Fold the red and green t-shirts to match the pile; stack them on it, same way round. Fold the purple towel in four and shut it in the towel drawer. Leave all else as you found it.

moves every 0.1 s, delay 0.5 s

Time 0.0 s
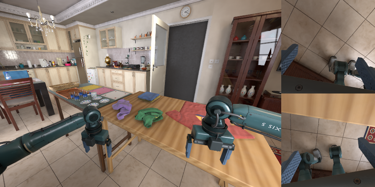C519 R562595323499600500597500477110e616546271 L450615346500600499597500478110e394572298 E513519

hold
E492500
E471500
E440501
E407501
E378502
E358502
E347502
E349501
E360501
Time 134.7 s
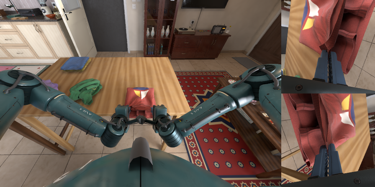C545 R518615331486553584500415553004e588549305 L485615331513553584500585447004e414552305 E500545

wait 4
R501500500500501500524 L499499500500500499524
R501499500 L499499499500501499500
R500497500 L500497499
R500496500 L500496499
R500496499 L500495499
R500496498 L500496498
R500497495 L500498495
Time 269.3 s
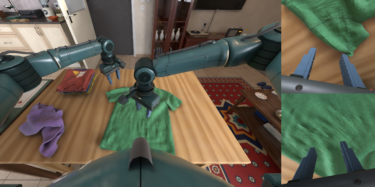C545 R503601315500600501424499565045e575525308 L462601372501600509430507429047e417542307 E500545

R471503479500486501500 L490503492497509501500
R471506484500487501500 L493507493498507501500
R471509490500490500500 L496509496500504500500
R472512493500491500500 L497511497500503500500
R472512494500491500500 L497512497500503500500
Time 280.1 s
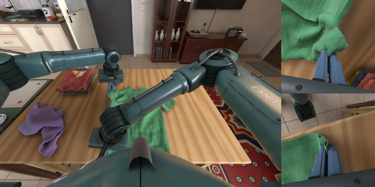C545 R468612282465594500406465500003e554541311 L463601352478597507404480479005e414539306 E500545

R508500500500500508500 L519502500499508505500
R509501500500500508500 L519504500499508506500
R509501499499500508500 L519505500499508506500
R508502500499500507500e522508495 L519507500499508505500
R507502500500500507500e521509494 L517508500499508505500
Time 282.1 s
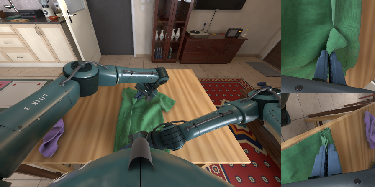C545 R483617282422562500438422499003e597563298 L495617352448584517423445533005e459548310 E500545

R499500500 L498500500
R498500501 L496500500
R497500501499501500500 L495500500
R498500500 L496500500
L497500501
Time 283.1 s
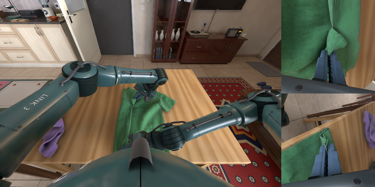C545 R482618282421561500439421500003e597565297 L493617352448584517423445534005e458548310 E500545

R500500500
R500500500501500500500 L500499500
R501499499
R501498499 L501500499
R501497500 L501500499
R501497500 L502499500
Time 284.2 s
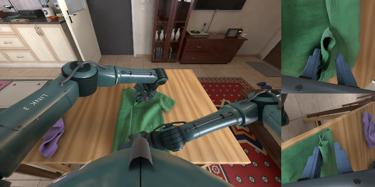C545 R482617282421561500439421500025e597564297 L494617352448584517423445534030e459548310 E500545

R515496501 L517498496500500490500e495496501
R512495501499501497500 L509494495500498492500e492493502
R508494502498502494500 L501490495500496493500
R506493502498502492500 L496488495499496493500
R506494502498502492500 L495488495499496493500
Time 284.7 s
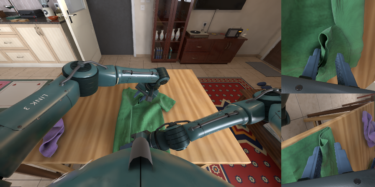C545 R486615282421561500439421500025e602561295 L498616351454587517420450534030e458548310 E500545

R508493503498502492500 L496487495499496493500
R508493502498502492500 L496487495499496493500
R507493502498502491500 L496487495499496493500
R506493502498503491500 L496487495499495493500
R506493503498503492500 L496487495499495493500
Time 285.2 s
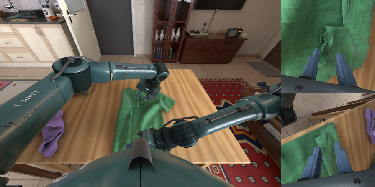C545 R492612282426568501432426503025e603552296 L501612348466593515412463530030e451544311 E500545

R507493503498502492500 L496487495499496493500
R507493503498502492500 L496487495499496494500
R507493502498502493500 L496488495499496494500
R504496501498501496500 L498493497
hold
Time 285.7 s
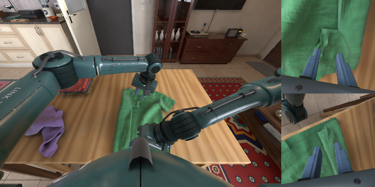C545 R495608284437578501422438509025e599541300 L499605346477597511406475523030e441542312 E500545

R500500500 L500500500
hold
R502499501500501499521 L499500499500499499516
R514498505500503495500 L495500496499498498500
R527497509499504491500 L491501493498498497500
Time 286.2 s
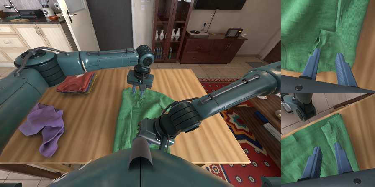C545 R498605285446584500416447513025e597534300 L497600344486599509403484518030e435541311 E500545

R533496510498505489500e515476486 L488500491498498496500
R534495511498506488500 L488500490498497496500
R534495511498506488500 L488500490498497496500
R534496511498505488500 L489501491497497496500e482499496
R534496511498505488500 L488500491497498496500
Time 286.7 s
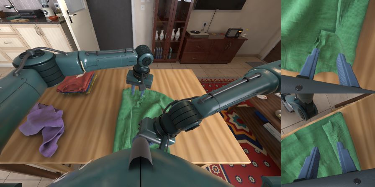C545 R502604286450587501414451516042e600530298 L496600342487599508402486516044e432541311 E500545

R534495511498505488500 L487500491498498496500
R534495511498506488500 L488500491498497496500
R533495513498506488500 L490500489498497497500
R526498519499506491500e505493493 L497501482498498498500
R518500526499507494500e501497498 L505502474499498499500
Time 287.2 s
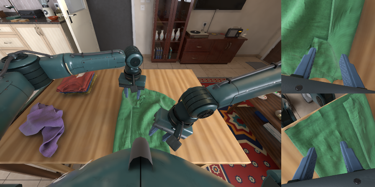C545 R520602292470595502408470526046e608521290 L490600338495600503401494512046e421542308 E500545

R514501531500507496500e500499500 L509502470500498500500
R514501531500507496500e497500502 L510502469500497500500
R514501531500507496500e497499503 L510501469
R513501531500507496500 L510501469500498500500
R514501531500507496500 L509501470500498500500
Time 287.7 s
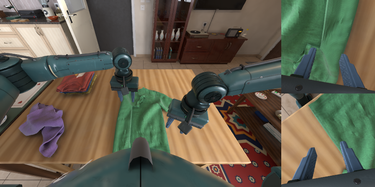C545 R536600300488599500408489537046e612518285 L486600330500600500400500507046e414543306 E500545

R514501531500507496500 L509501470499497500500
R514501531500507496500 L510501469499497500500
R512501530500507497500 L511502470
R507502524500505498500e490499508 L517503475500499500500
R500504518500504499500 L524504481
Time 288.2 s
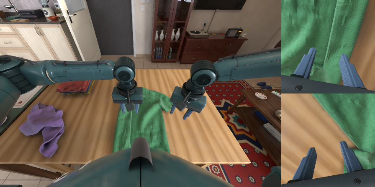C545 R544601316495600501413495549046e610519287 L491601314500600501400500503046e416544306 E500545

R497505516500503500500 L528505483
R497505516500503500500 L529505483
R497505516501503500500 L529505483
R497504515501503500500 L528505483
R497504515500503500500 L528505483
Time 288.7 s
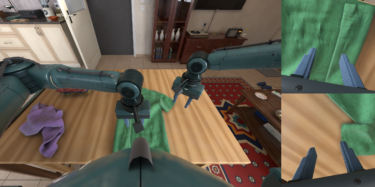C545 R549601330501600500419501558046e606519291 L498602299500600500400500499046e425545309 E500545

R497504515500502500500 L528504484
R497505516500502500500 L529504483
R497506515500503500500 L527506484
R498512510 L521513489e523505497
R499519505e494507505 L514521494e514508497
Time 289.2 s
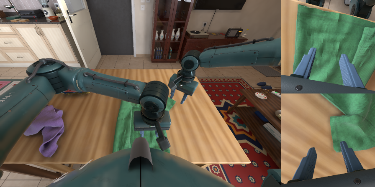C545 R548604339501600500422500563046e602522295 L513604290500600500400500499046e442548311 E500545

R500523503e495508505 L510525497
R499522502 L508524498
R500513501 L505515499
R500505501
hold
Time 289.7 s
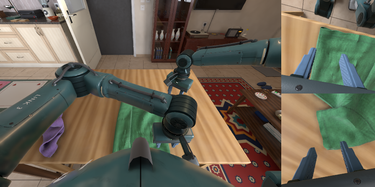C545 R547608345501600500425501566046e597525299 L526609283500600500400500499046e456551310 E500545

hold
R500503499 L500502500
R500507499 L500505499
R500509499 L500507499
R500508499501500501500 L500507499
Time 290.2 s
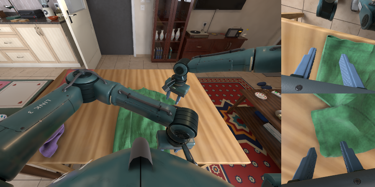C545 R547616346501600500425501566046e596528300 L529617282500600500400500499046e459554309 E500545

R500508499 L500506499499501500500
R500508499 L500506499
R500505500
R500502500
L500500500
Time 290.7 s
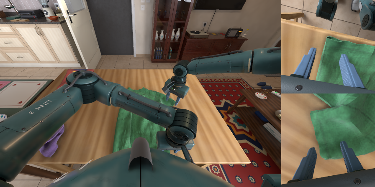C545 R546619346501600500425501566046e596530300 L528619282500600500400500499046e459556309 E500545

hold
hold
R500501500 L500501500
R500503500 L500503500
R500504500 L500504500
R500503500 L500503500
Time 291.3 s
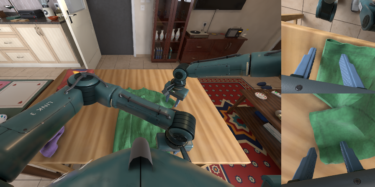C545 R547621346500600501425499566046e596531301 L528621281500600500400500500046e459557309 E500545

R500503500 L500503500
R500503500 L500503500
R500503500 L500504500
hold
L500503500
hold
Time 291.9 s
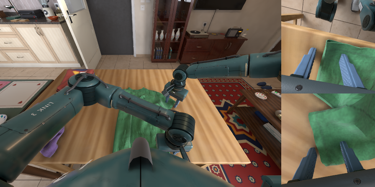C545 R547623346500600501425499566046e596532301 L528622281500600500400500500046e459557309 E500545

hold
L500502500
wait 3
R500503500499500500460 L500502500500500500460
R500503502499500500460 L500502500500500500460
R501503503499500499460 L500502500500499499460
R502503503499500499490
R502504503499500499490
R501504504500500500490 L501503500
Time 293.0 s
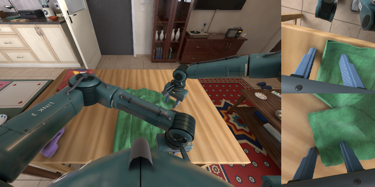C544 R547623346500600501425499566045e596532301 L528622281500600500400500500045e459557309 E500545

R501504504500500500490
R502504504499500500493
R502504503499500499495
R501504502
hold
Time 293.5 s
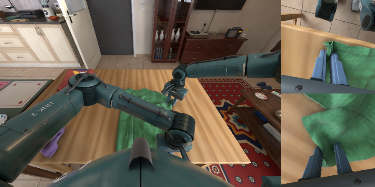C544 R546623348500600501424499565020e595533302 L528622281500600500400500500006e459557309 E500545

hold
R501503500
R501504500500500500490
hold
hold
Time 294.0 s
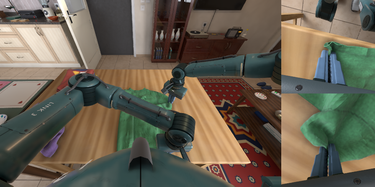C544 R546623349500600501424499565004e595533302 L529622281500600500400500500004e459557309 E500545

hold
R502502500 L500501500
R502500501499499500500 L501499500500501500500
R502498502499498500500 L501497501
R502496502499498499500 L500496501
R502497503500497499500 L500497500
R502498505500495500500
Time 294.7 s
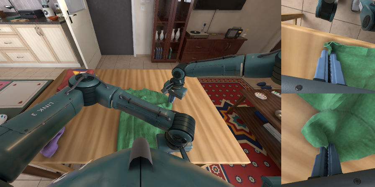C544 R546623349500600501424499565003e595533302 L528622281500600500400500500004e459557309 E500545

R503500506500494500500
R503500507500494500500
R503500507500495500500
R503500506500495500500 L501500500
R502500504
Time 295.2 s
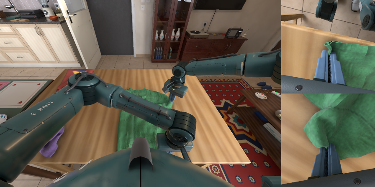C545 R547621350500600500421500562003e595533302 L529621281500600500400500500004e459557309 E500545

hold
hold
hold
R497492500501496498500 L498498501500500497500
R493484500502493497500 L497495501500499494500
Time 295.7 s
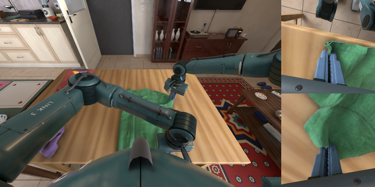C545 R549621353500600499416500554003e594534302 L529621281500600500400500500004e459557309 E500545

R489479500503492496500 L496493500500499492500
R489480500502492496500 L497494499500500492500
R487481500502492496500e489484502 L497494500500500492500
R486483500501493496500 L496494500499500493500
R485483499501493496500 L495494500500500493500
R484484499501492497500 L496495500500500492500
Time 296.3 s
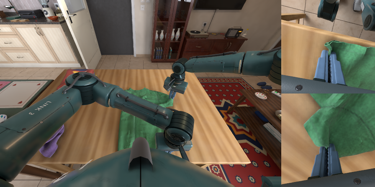C545 R547618354502600501413501549003e593532302 L528620281504600500400504500004e456557309 E500545

R484486499501492496500 L496495500500500492500
R482486500501492496500 L495495500500500492500
R481487500501492496500 L495496500500500492500
R481490500501493496500 L494497500500500492500
R481492500501493496500 L494497500500500492500
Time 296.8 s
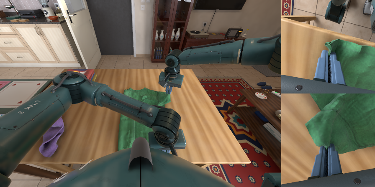C545 R541608354509599505407506537003e588525304 L526616281518598500402518500004e447557310 E500545

R480493500501492496500e478493504 L494497500500500492500
R480494500501492495500 L494498500500501493500
R480496500501492495500 L494499500500500493500
R479498500501493496500 L494500500500500492500
R479500499501492496500 L494500500500500492500
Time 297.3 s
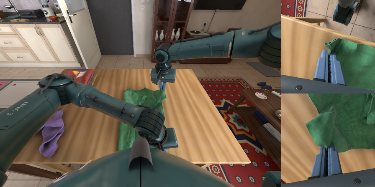C545 R530600353516598509403513523003e578521306 L523614281534594500406534500004e434559309 E500545

R479502499500492495500 L494500500500500492500
R480504500500492495500 L495500500500500492500
R480505500500493496500 L494501501500500492500
R481506500500493496500 L494502500500500493500
R482508500500492495500 L495502500500500493500
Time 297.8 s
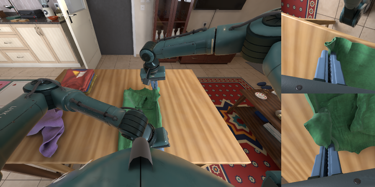C545 R520598353521597513403520510003e568520308 L521613281545589500411545500004e425562307 E500545

R482510500500492495500e474506500 L495502500500500492500
R483512500500492495500 L495503500500500492500
R483513500500492495500 L495504500500500492500
R485514500500492495500 L496504500500500492500
R486514500500493495500 L496504500500500492500
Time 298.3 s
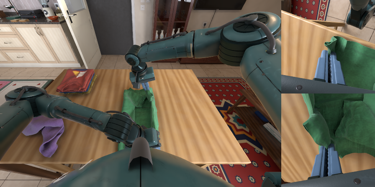C545 R509601353528595516404529496003e554524309 L517614281558581500419558500004e412566300 E500545

R487514500500493495500 L496504500500500492500
R488516500500492495500e484520499 L496504500500500492500
R489516500499492495500e489525499 L497504500500500492500
R491516500499493495500e489523498 L497504500500500493500
R494510500e493513498 L498503501
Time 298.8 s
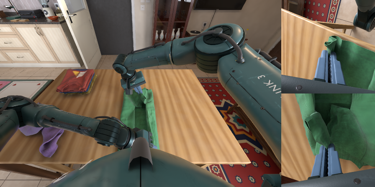C545 R501607353533592520409537483003e544528309 L515615281568573500427568499004e404569294 E500545

R498503500500498499500e498506500
hold
R500500500
hold
hold
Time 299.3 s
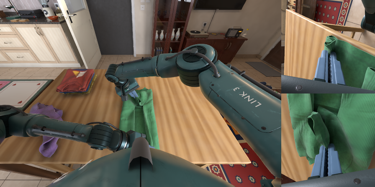C545 R495614353539589524415545471003e536538308 L513617281578563500437578500004e396572287 E500545

R498500500 L498500500
R496500500 L496500499501500499500
R494500500 L495500499
R494500500 L495501499
R495500500500501500500 L496501500
R496500500 L496500500
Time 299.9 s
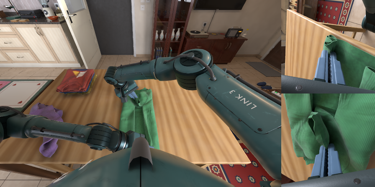C545 R494616353539589524416545469003e535540308 L513617281578562500438578500004e395572287 E500545

L497500500
R499501500
hold
R500500500
hold
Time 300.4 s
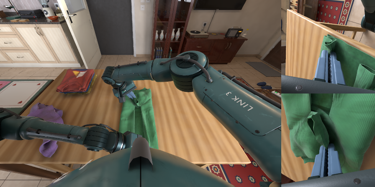C545 R492615353539589524416545470003e533541307 L511618281579561500439579500004e393571285 E500545

hold
R500500501500499500527 L500500500500500500522
hold
L499499500
R499499500 L499498500
L499497500
